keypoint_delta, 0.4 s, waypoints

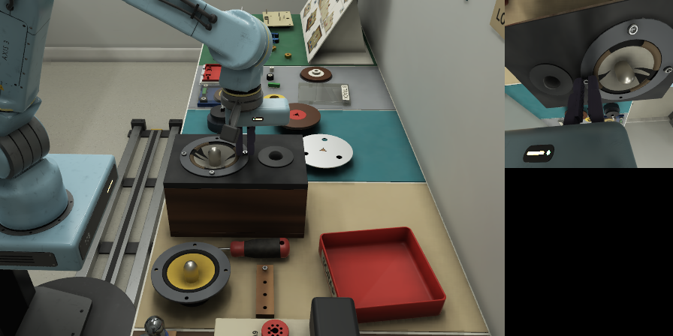R -19 494 724, 0 100 -1, -100 0 -4, 7. Base. Camera 641, 0 60 80, 100 1 0

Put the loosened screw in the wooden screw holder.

R500498499493500513509500490 B500501500
